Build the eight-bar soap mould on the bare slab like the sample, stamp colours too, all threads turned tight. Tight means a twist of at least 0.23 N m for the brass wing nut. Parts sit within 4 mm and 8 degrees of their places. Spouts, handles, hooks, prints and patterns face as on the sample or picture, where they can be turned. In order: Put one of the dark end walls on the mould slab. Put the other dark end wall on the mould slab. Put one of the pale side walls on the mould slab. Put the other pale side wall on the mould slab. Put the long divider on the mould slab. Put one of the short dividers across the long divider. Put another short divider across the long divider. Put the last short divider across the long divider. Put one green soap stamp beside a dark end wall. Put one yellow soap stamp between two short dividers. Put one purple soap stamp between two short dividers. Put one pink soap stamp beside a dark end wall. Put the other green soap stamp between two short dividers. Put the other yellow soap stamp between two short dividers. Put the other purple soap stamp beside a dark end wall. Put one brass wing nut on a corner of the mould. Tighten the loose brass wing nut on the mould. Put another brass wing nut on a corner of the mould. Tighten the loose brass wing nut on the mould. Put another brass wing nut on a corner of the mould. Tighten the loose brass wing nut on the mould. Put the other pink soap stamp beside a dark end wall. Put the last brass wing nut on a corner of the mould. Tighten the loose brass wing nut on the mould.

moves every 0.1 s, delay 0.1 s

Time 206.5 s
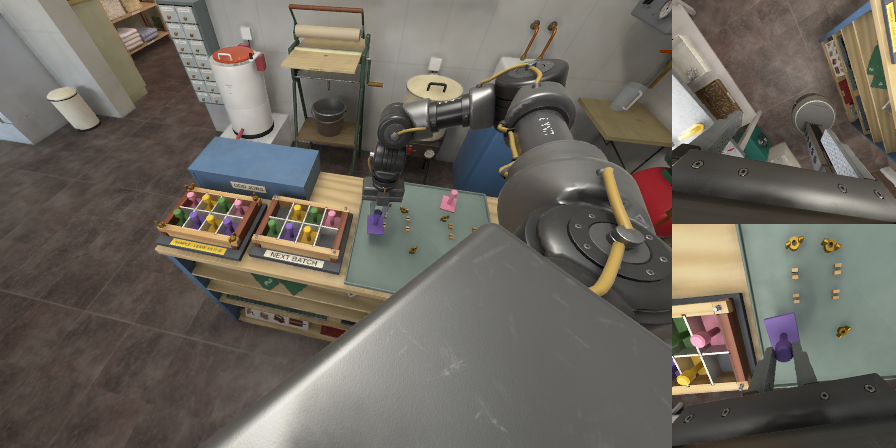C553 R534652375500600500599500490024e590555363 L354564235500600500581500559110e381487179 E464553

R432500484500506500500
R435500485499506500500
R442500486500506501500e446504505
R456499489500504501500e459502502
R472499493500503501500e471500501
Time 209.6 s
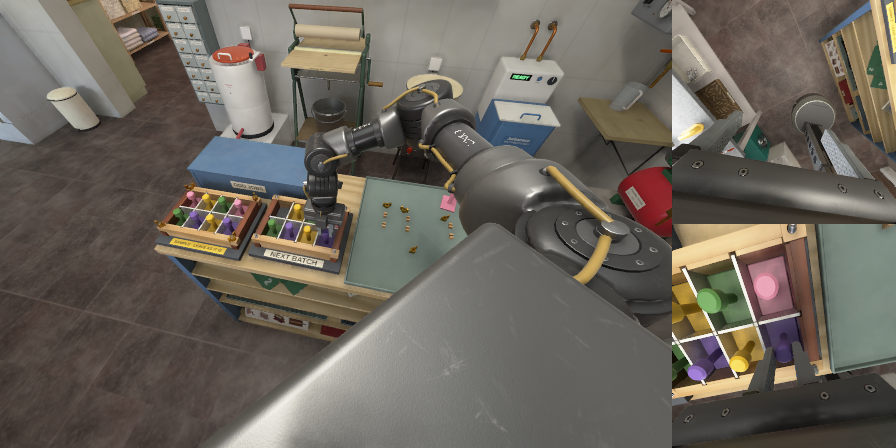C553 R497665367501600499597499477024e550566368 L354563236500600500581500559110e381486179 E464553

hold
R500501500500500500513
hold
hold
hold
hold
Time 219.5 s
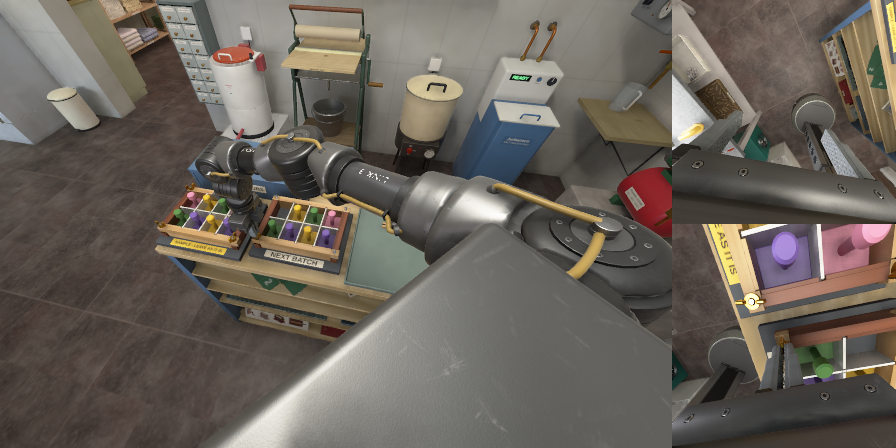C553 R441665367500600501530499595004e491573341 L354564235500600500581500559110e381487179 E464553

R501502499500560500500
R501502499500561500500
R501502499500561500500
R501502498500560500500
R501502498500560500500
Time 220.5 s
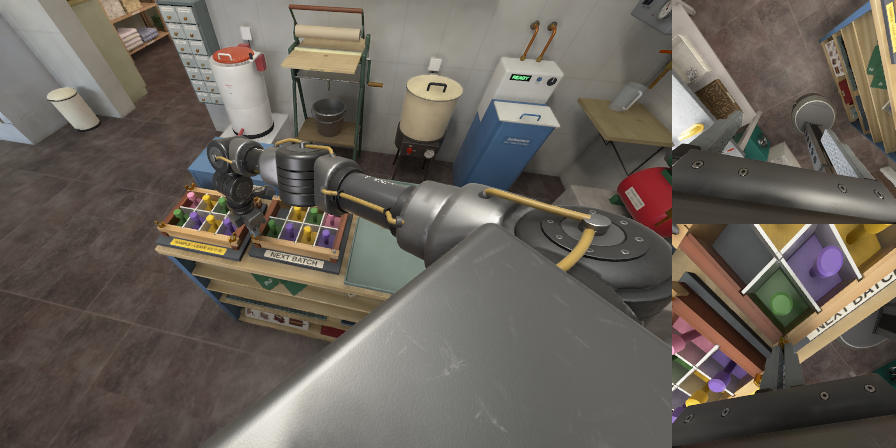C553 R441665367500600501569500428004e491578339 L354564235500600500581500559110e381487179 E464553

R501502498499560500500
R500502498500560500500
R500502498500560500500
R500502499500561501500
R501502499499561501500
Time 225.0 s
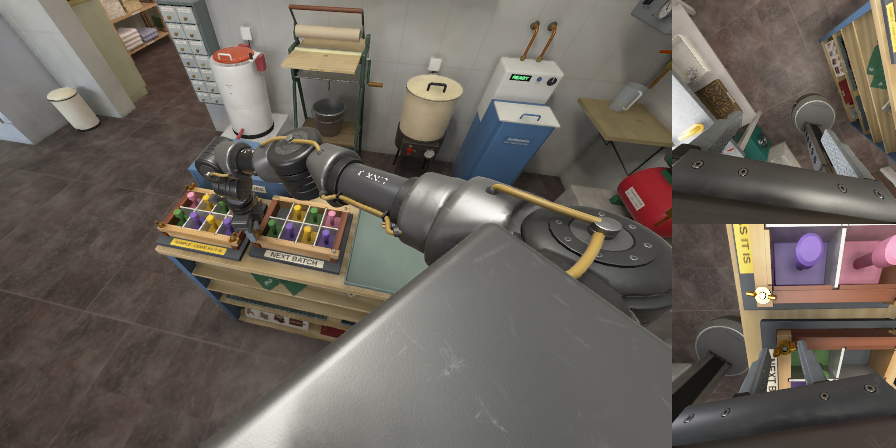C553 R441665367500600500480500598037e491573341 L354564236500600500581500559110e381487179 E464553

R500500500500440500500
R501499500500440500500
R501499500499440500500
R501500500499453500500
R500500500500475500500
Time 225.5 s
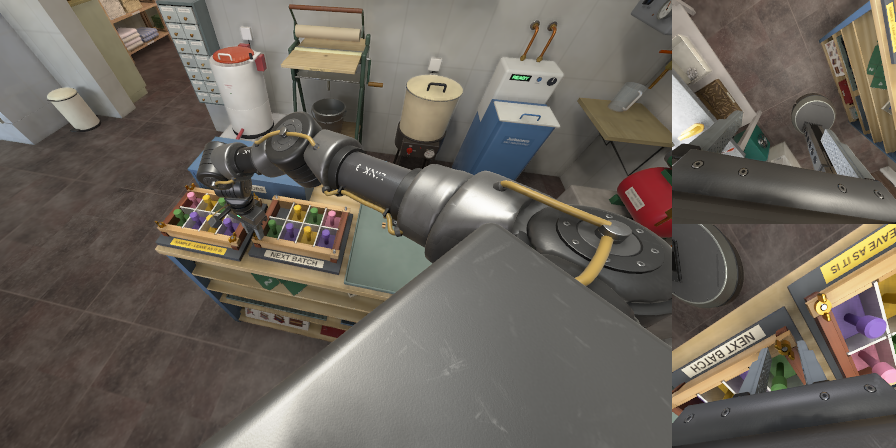C553 R441665367500600500409500542037e491568343 L354564235500600500581500559110e381487179 E464553

hold
hold
hold
R500500500500501500463
hold
hold
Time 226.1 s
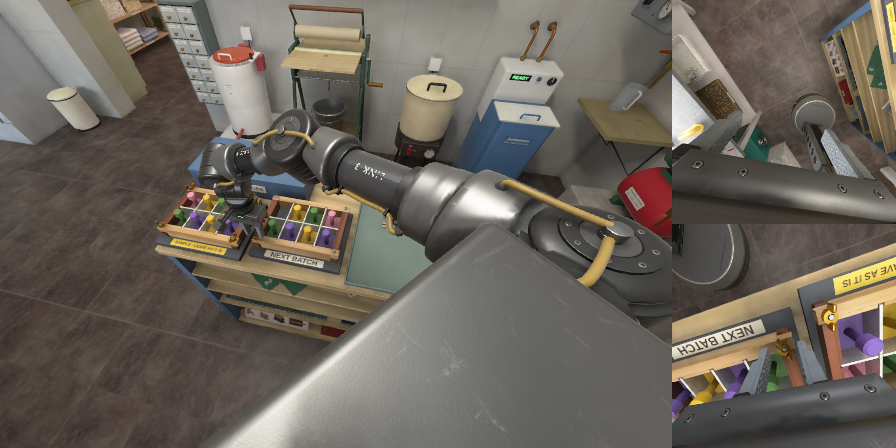C553 R441665367500600500405500530037e491567343 L354564235500600500581500559110e381487179 E464553

hold
hold
hold
R501500500500512500500
R501500500500534500500
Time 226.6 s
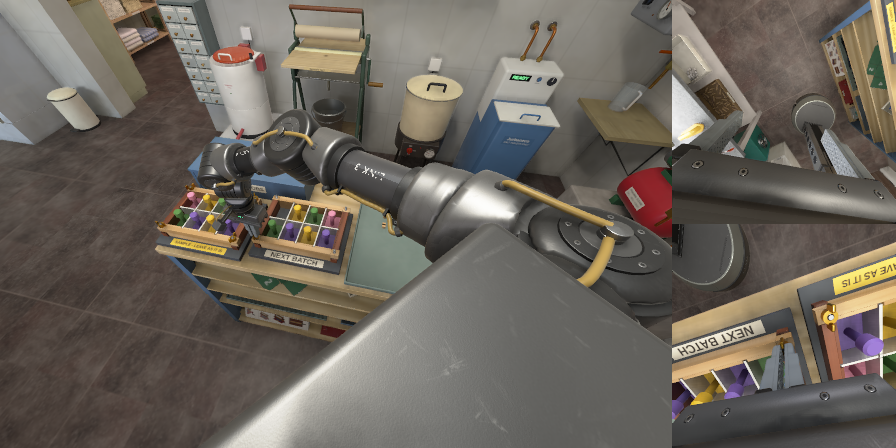C553 R441665366500600500405500531004e491567343 L354564235500600500581500559110e381487179 E464553

R501500500500540500500
R501500500500525500500
hold
hold
hold
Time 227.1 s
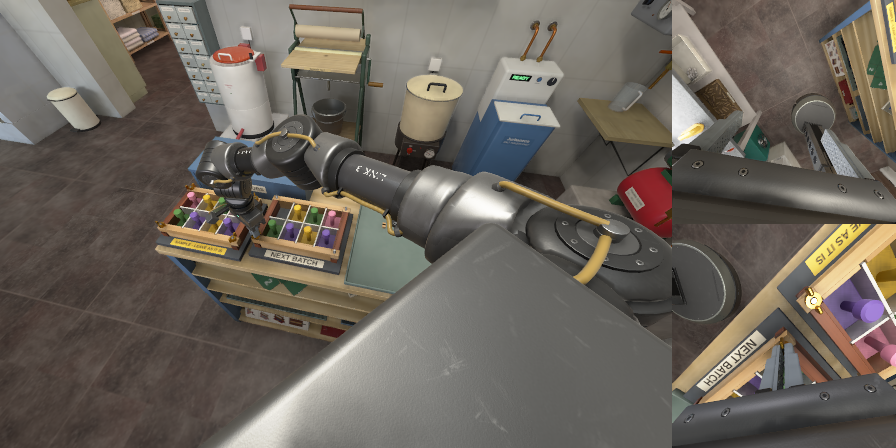C553 R441665367500600500425500567004e491569342 L354564235500600500581500559110e381487179 E464553

R501500500500522500509
R501500500500545500500
R501500500500557500500
R501500500500559500500
R502500499500559500500
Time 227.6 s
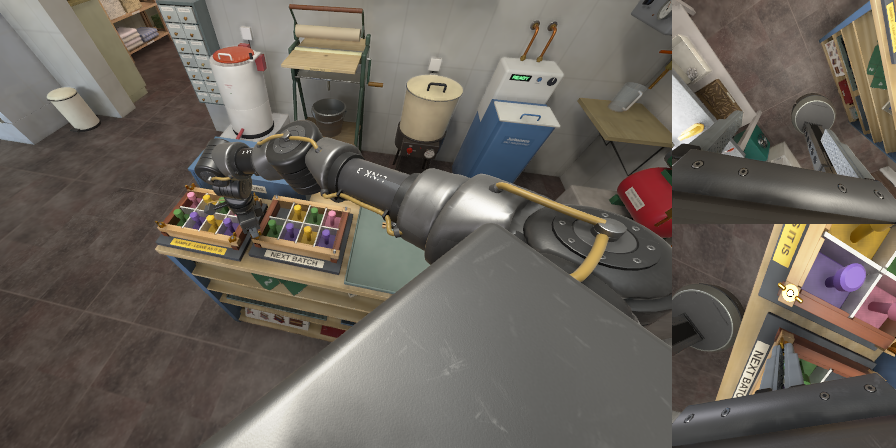C553 R441665367500600500476500597004e491572341 L354564235500600500581500559110e381487179 E464553

R502500499500559500500
R502500499500559500500
R501500499500559500500
R501500498500558500500
R501500498500559500500
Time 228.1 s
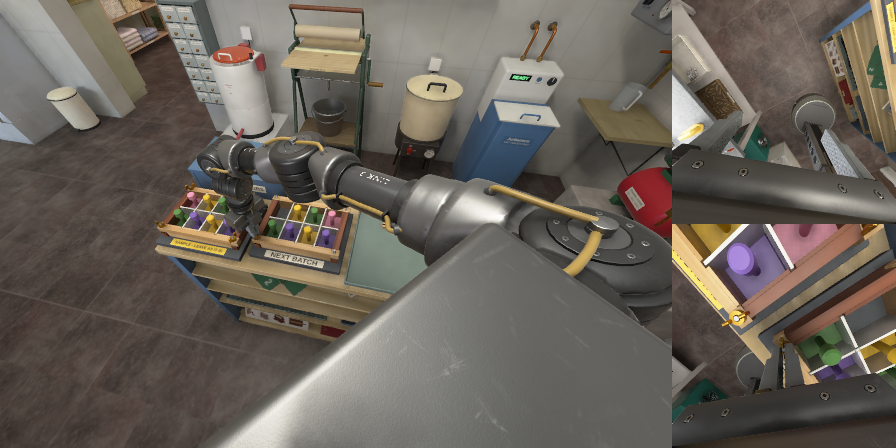C553 R441665367500600500571500570005e490576340 L354564235500600500581500559110e381487179 E464553

R501500498499559500500
R501500498499559500500
R501500498500560500500
R501500498500559500500
R501500498500560500500
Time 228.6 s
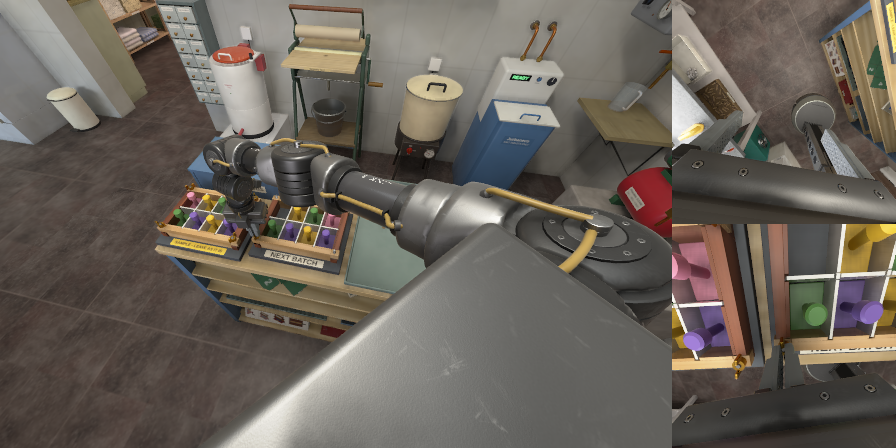C553 R441665367500600500599500485005e490577339 L354564235500600500581500559110e381487179 E464553

R501500498500559500500
R500500498500560500500
R500500498499559501500
R500500498500559501500
R500500498500558500500
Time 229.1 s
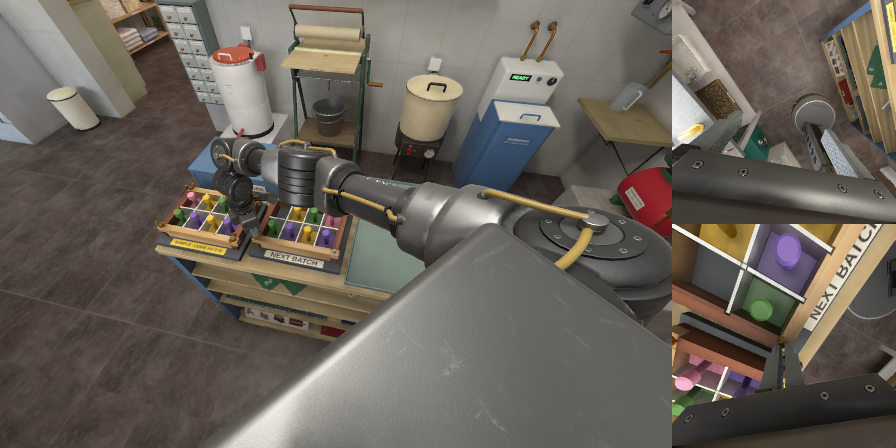C553 R441665367500600500527500404005e492580340 L354564235500600500581500559110e381487179 E464553

R500500498499559500500
R500499499499559500500
R500499499500559500500
R500499499500559500500
R500499499500559501500
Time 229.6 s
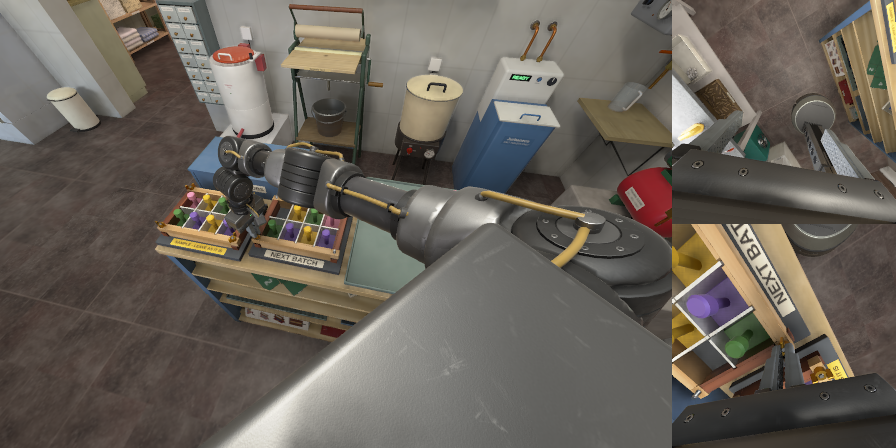C553 R441665367501600500440500420005e492581339 L354564235500600500581500559110e381487179 E464553

R500499499500555501500
R500499499500537500500
hold
hold
R501499499500500500500
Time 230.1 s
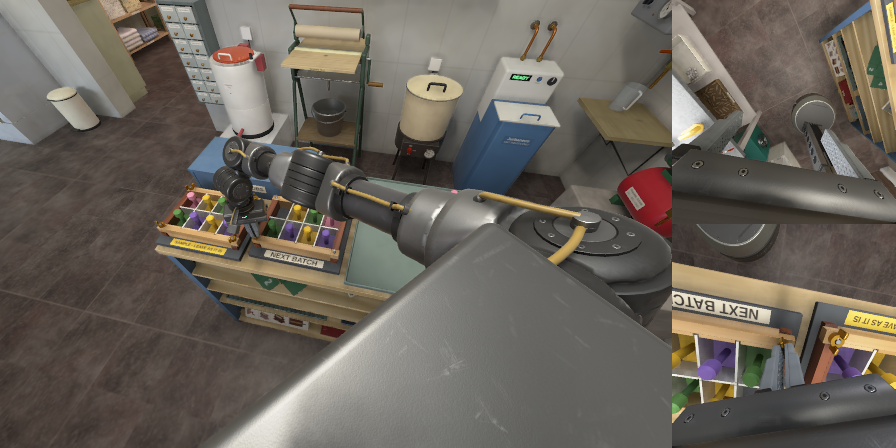C553 R441665367500600500402500481005e494583340 L354564235500600500581500559110e381487179 E464553

hold
hold
hold
R501499499500499500532
hold
hold
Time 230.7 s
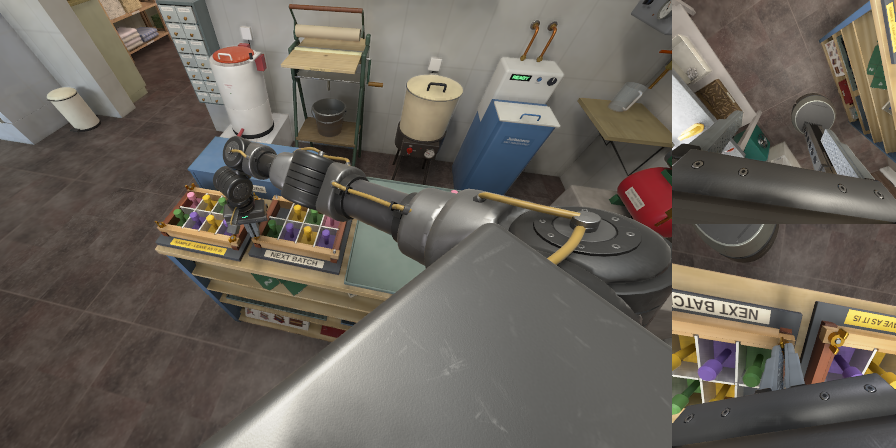C553 R441665366500600500402500482007e494583340 L354564235500600500581500559110e381487179 E464553

R500500500500500500500
hold
hold
R500500500500487500500
R500499500500465500500
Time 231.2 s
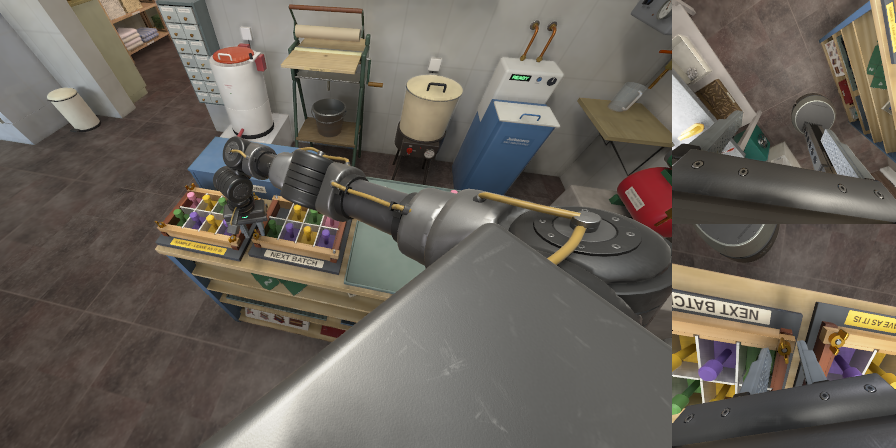C553 R441665367500600500402500480037e494583340 L354564235500600500581500559110e381487179 E464553

R501499500500448500500
R501500500500441500500
R500500500500440500500
R500499500500440500500
R500499500500441500500
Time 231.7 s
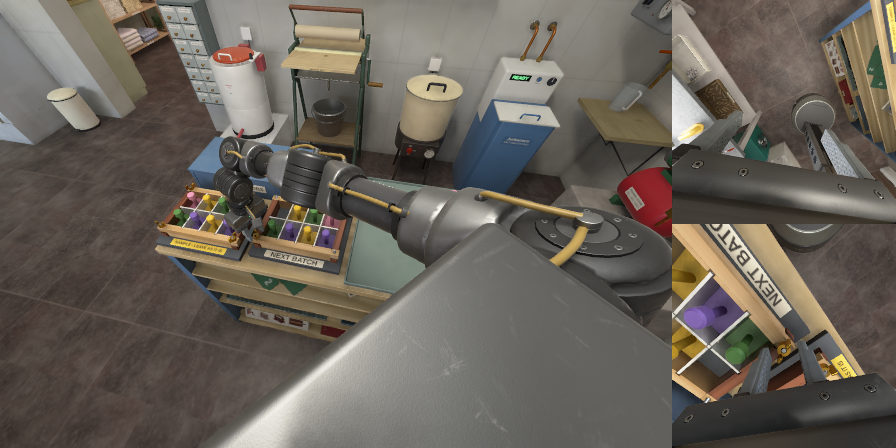C553 R441665367500600500456500410037e492581340 L354564235500600500581500559110e381487179 E464553

R500500500500440500500
R500500500500440500500
R500500500500441500500
R500500500500440500500
R500500500500439500500
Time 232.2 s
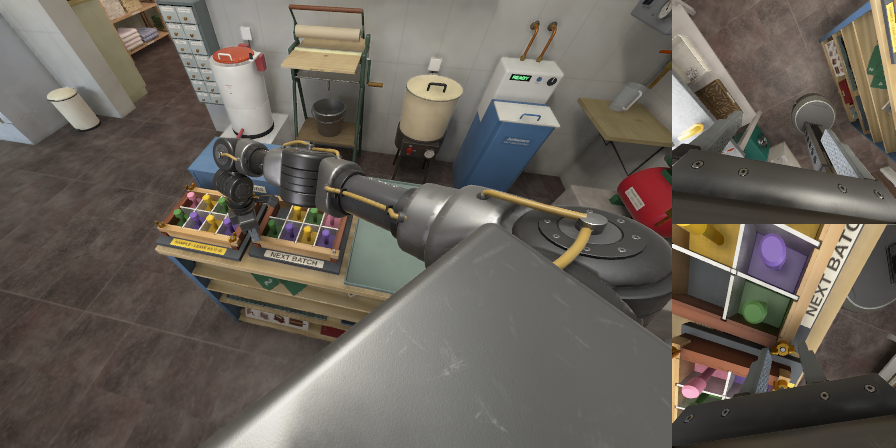C553 R441665367500600500546500411037e492579340 L354564235500600500581500559110e381487179 E464553

R500500500500440500500
R500500500500441500500
R500499500500441500500
R500499500500440500500
R500500500500440500500
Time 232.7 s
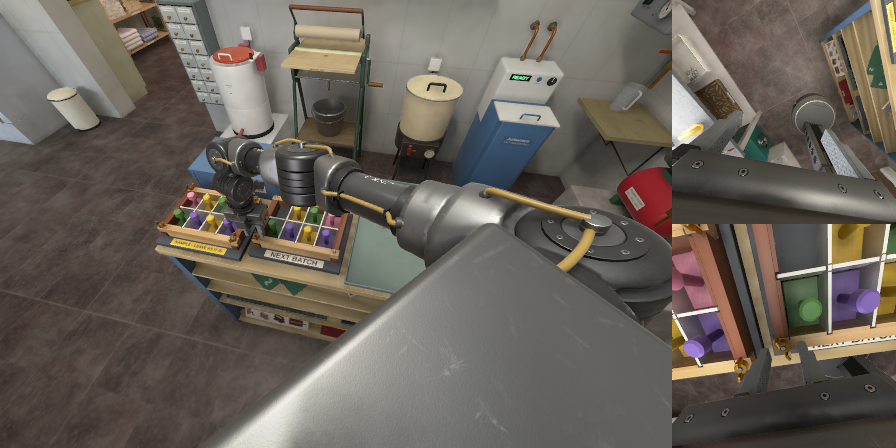C553 R441665367500600500600500495037e491578339 L354564235500600500581500559110e381487179 E464553

R500500500500440500500
R500500500500440500500
R500500500500440500500
R500500500500440500500
R500499501500440500500
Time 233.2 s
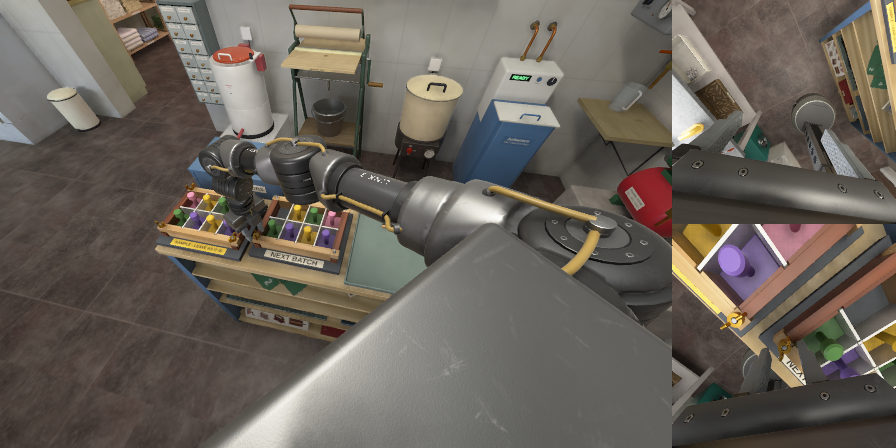C553 R441666366500600500545500589037e490575340 L354564235500600500581500559110e381487179 E464553

R500499501500440500500e501489504
R500500500500440500500
R500500500500440500500
R501500500500440500500
R500500500500440500500
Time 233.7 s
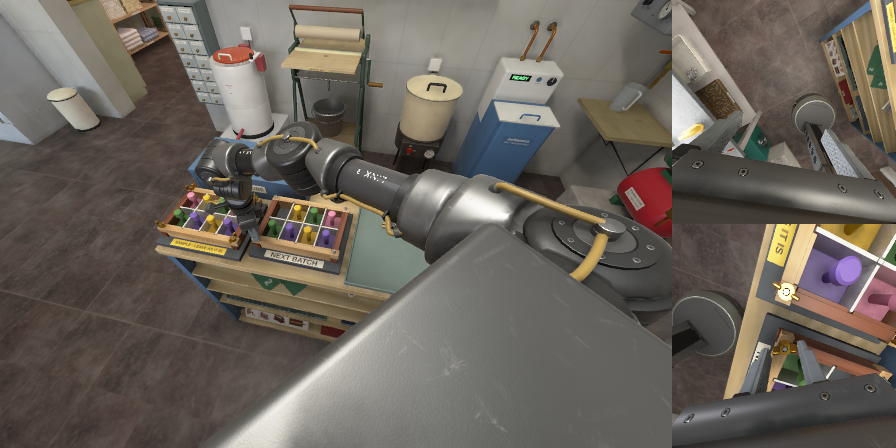C553 R441666367500600500445500584037e491570342 L354565236500600500581500559110e381487179 E464553

R501500500500440500500
R500500500500454500500
R500499500500475500500
hold
hold
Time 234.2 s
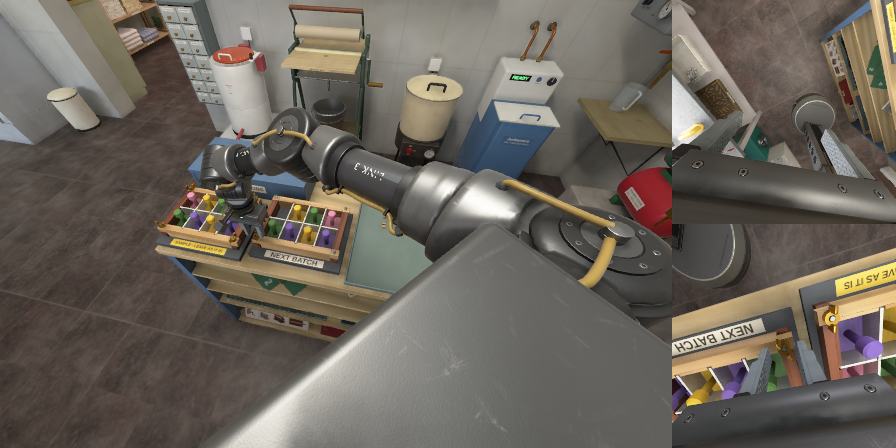C553 R441666367500600500403500524037e490566343 L354564235500600500581500559110e381487179 E464553

hold
R500500500500501500463
hold
hold
hold
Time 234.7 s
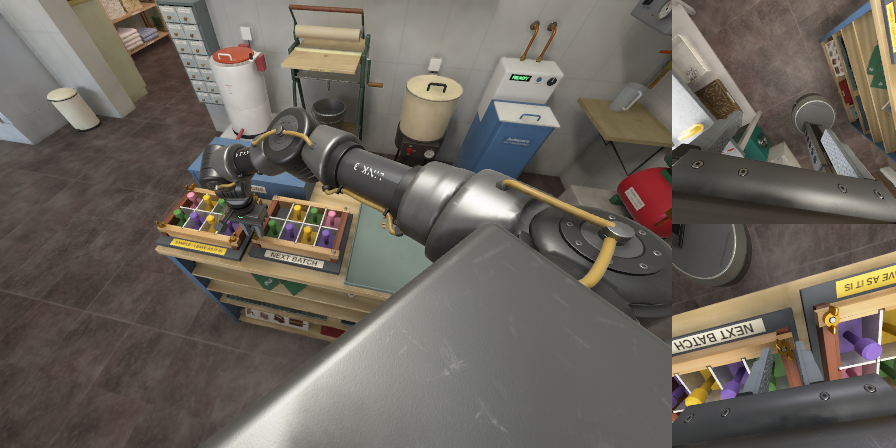C553 R441666367500600500403500525018e490566343 L354564235500600500581500559110e381487179 E464553

hold
hold
hold
hold
R501500500500512500500
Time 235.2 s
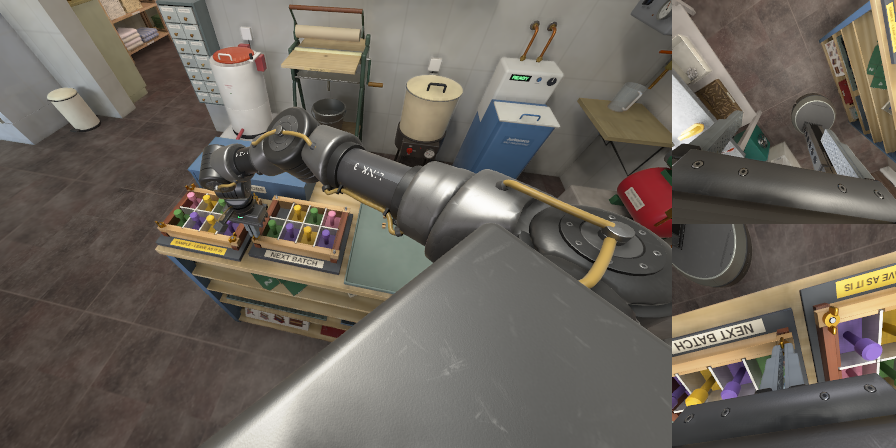C553 R441666366500600500403500525004e490566343 L354564236500600500581500559110e381487179 E464553

R501500500500534500500
R501500500500540500500
R501500500500524500500
hold
hold
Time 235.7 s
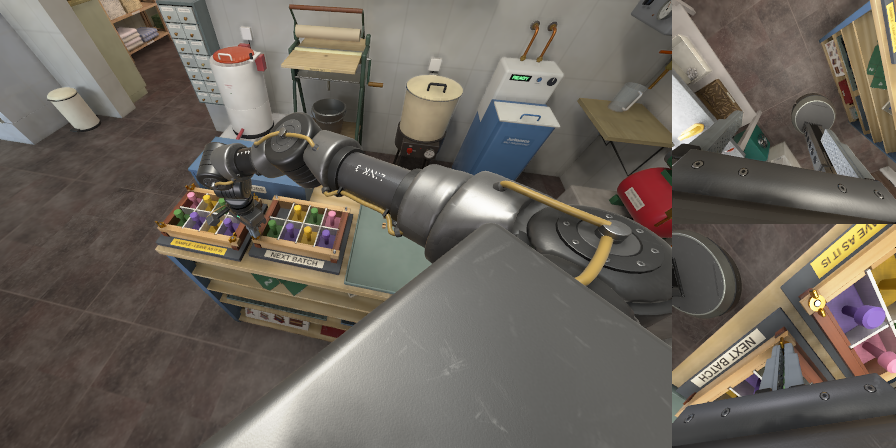C553 R441666366500600500421500562004e491568342 L354565235500600500581500559110e381487179 E464553

R501500500500523500509
R501500500500545500500
R501500500500557500500
R501500500500557500500
R502500499500557500500
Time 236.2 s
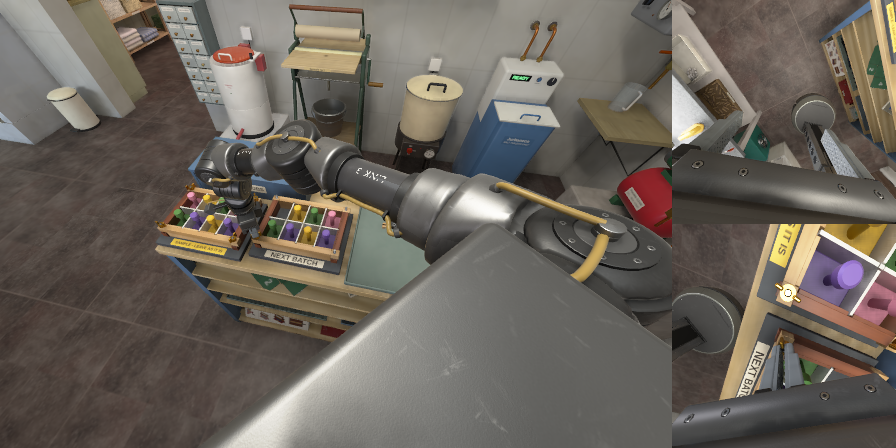C553 R441666367500600500479500598005e490572341 L354565235500600500581500559110e381487179 E464553

R502500499500557500500
R502500499500558500500
R502500499500558500500
R502500498500558500500
R501500498500557500500
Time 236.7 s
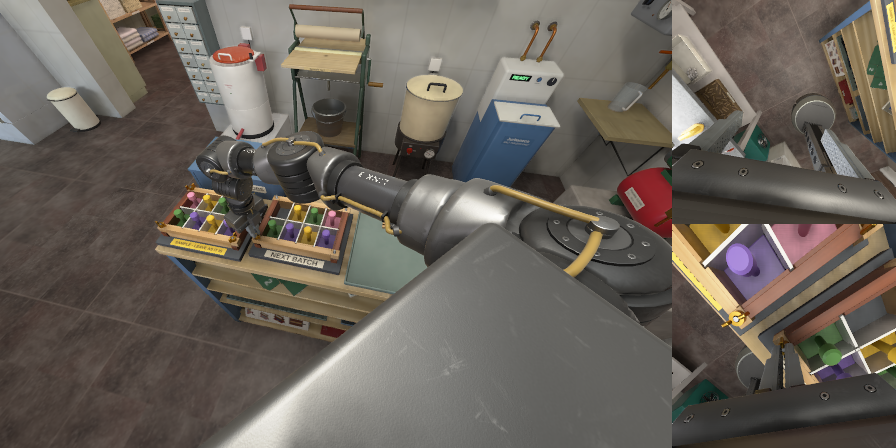C553 R441666367500600501571499570005e490575340 L354565235500600500581500559110e381487179 E464553

R501500498499557500500
R501500498499558500500
R501500498500558500500
R501500498500557500500
R501500498500557500500
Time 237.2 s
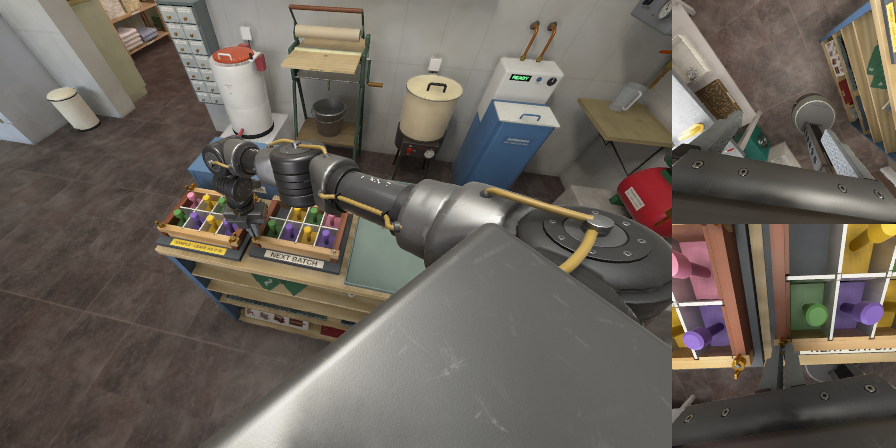C553 R441666367500600501599500487005e490577338 L354565235500600500581500559110e381487179 E464553

R501500498500558500500
R501500498500558500500
R500500498500558501500
R500500498500557501500
R500500498499554501500
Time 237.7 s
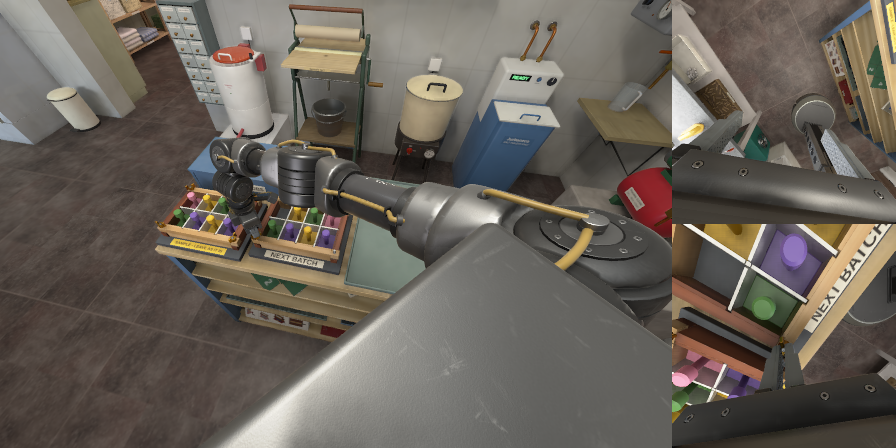C553 R441666367500600501542501409005e491579339 L354565235500600500581500559110e381487179 E464553

R500500498499535500500
R500500498499514500500
hold
R500500499500500500500
hold
R500500499500512500500
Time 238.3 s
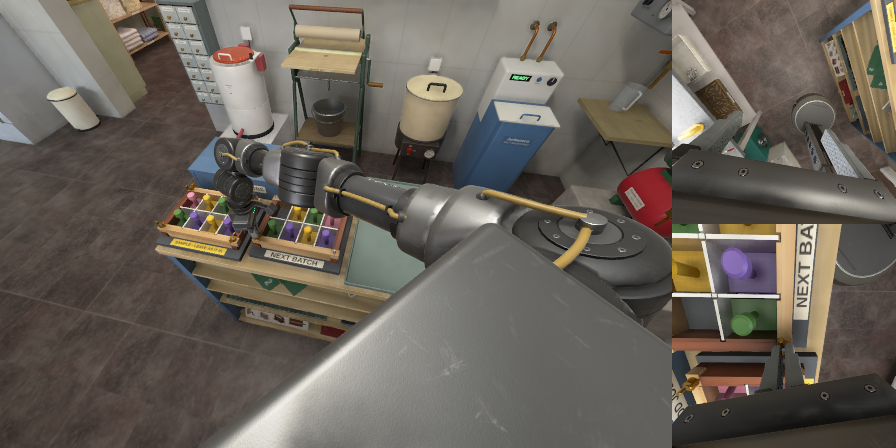C553 R441666367500600500501500400005e491579339 L354565235500600500581500559110e381487179 E464553

R500500499500534500500
R500500499500551500500
R500500499500558500500
R500500499500547500500
R500500499500525501500
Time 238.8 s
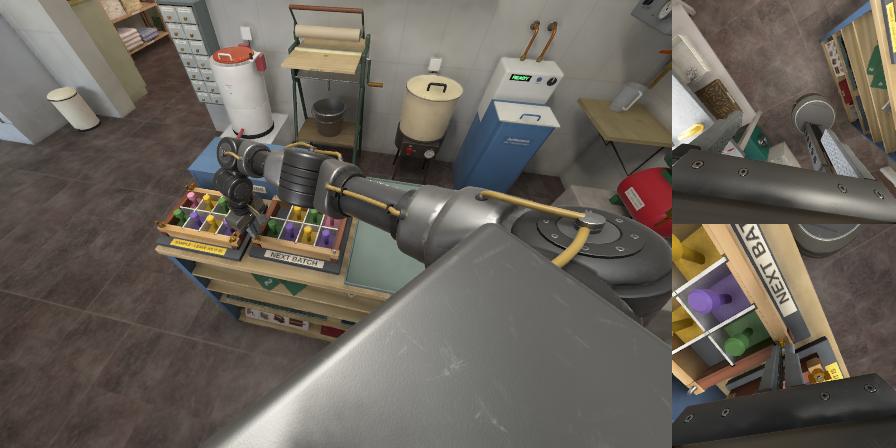C553 R441666367501600500444500417005e492580339 L354565235500600500581500559110e381487179 E464553

R500500499500508501500
hold
hold
R500500499500523500500
R500500499500546500500
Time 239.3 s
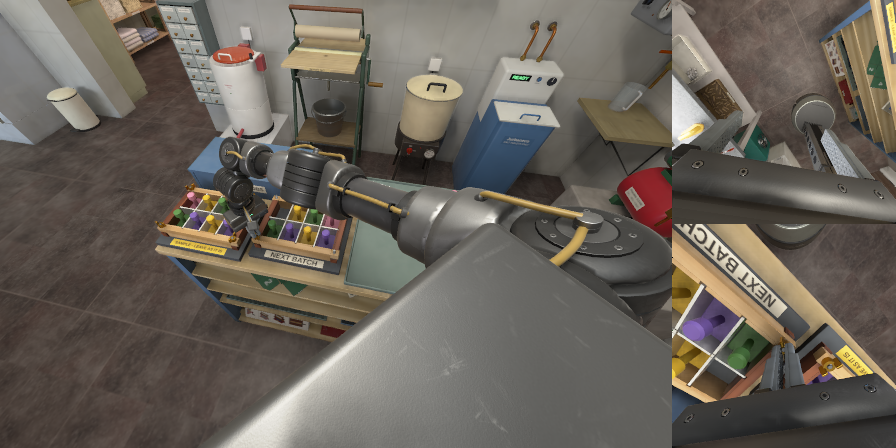C553 R441666367500600500427500432005e493582340 L354564235500600500581500559110e381487179 E464553

R500500499500559500500
R500499499500556500500
R501499499500537500500
hold
hold
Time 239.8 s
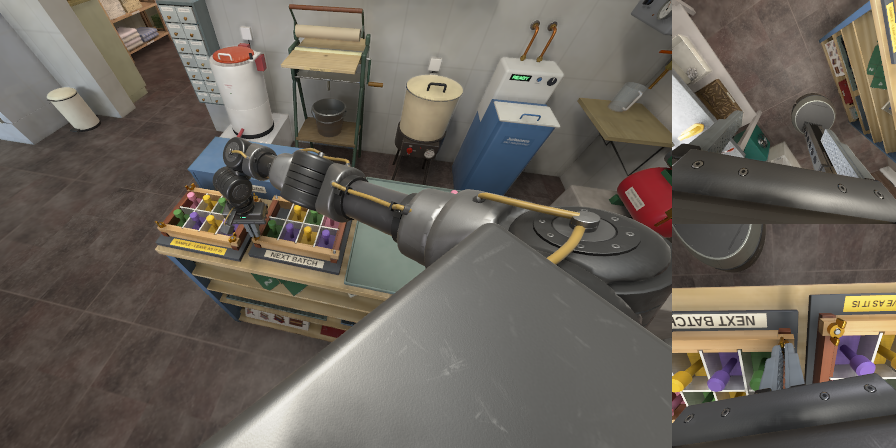C553 R441666366501600500400501505005e494583339 L354565235500600500581500559110e381487179 E464553

hold
R501499499500513500500
R501499499500527500500
R501499499500534500500
R501499499500533500500
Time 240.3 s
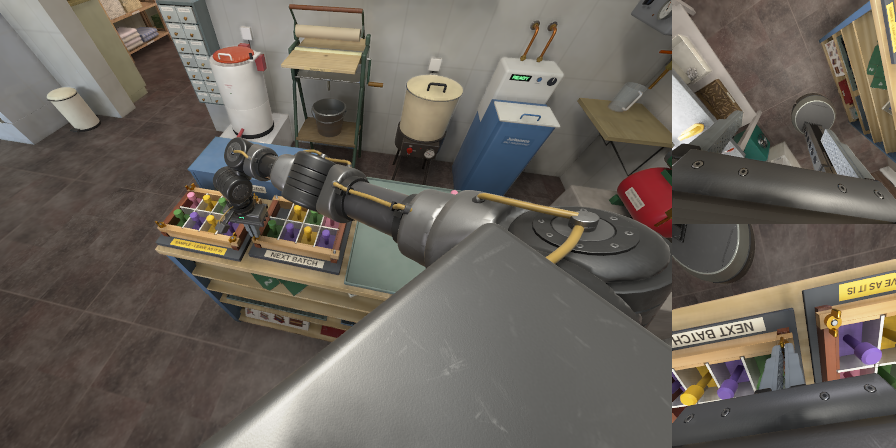C553 R441666366500600500403500525005e495584339 L354565235500600500581500559110e381487179 E464553

R501499499500521500500
R501499499500509500500
hold
hold
R501499499499499500532
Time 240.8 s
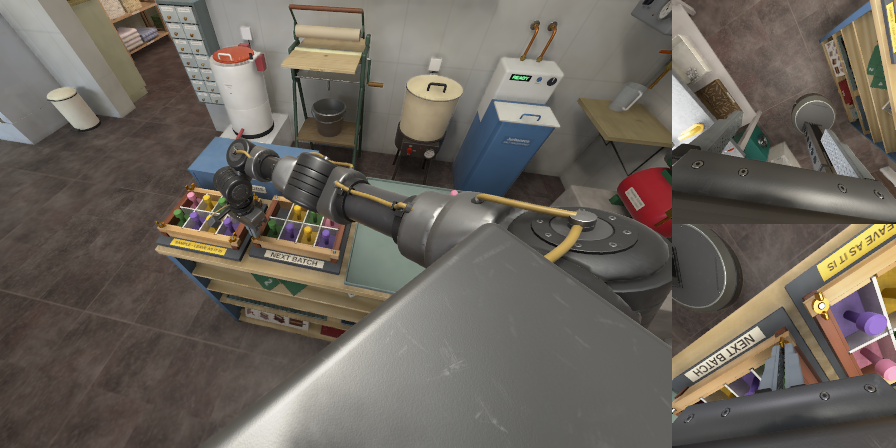C553 R441666367500600500416500554005e495585339 L354565235500600500581500559110e381487179 E464553

hold
hold
hold
hold
hold
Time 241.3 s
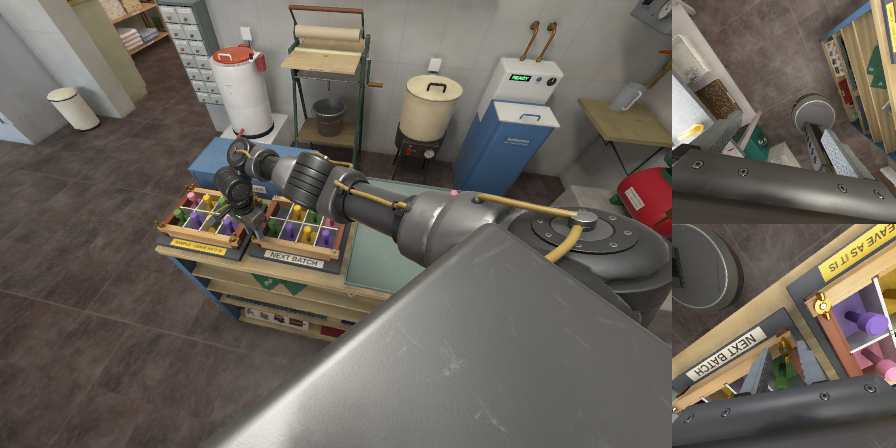C553 R441666367500600500416501554037e494585340 L354564236500600500581500559110e381487179 E464553

R500500500500496500500
R500500500500477500500
R501500500500455500500
R501500500500443500500
R500500500500440500500
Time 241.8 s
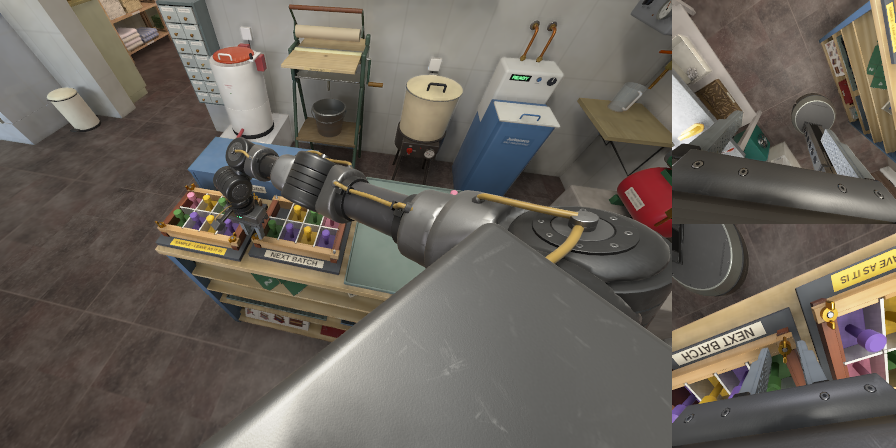C553 R441666366501600500401501516037e494584340 L354564236500600500581500559110e381487179 E464553

R500499501500441500500
R500499500500440500500
R500500500500440500500
R500500500500440500500
R500500500500440500500
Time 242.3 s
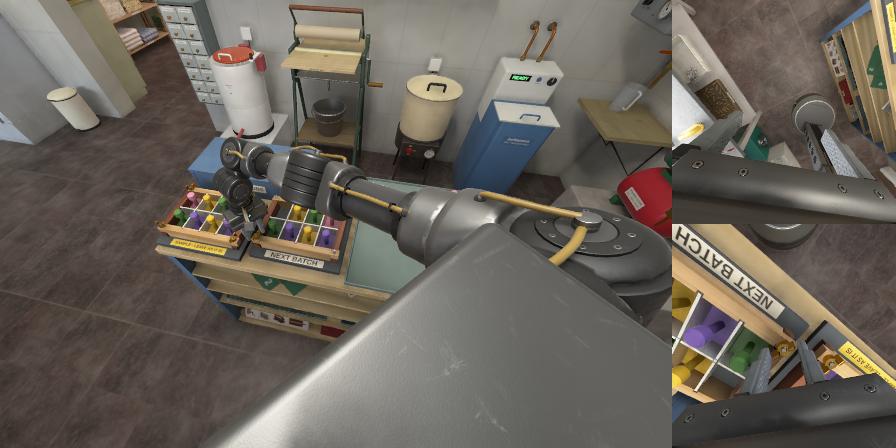C553 R441666366500600500428500430037e493582339 L354565235500600500581500559110e381487179 E464553

R500500500499440500500
R501500500499441500500
R500499500500440500500
R500500500500439500500
R500500500500440500500
